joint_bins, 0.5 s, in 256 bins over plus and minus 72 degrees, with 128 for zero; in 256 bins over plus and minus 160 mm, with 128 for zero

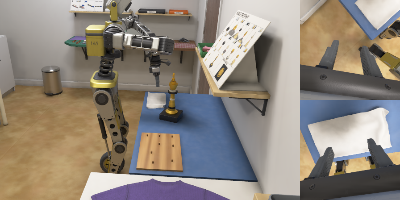R joints 89 20 -112 121 -111 74 109, 321 -40 131, 14 -1 -99, -6 -100 0, 67. L joints 89 76 -110 138 -107 56 5, 318 205 171, 18 -29 -94, -86 -51 0, 43. Torso joints 474. Base. Camera 204 -1715 751, 4 91 -41, 100 -3 2

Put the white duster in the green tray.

122 127 125 122 125 124 125 155 128 128 128 128 128 128 128 101 128 128 128 128
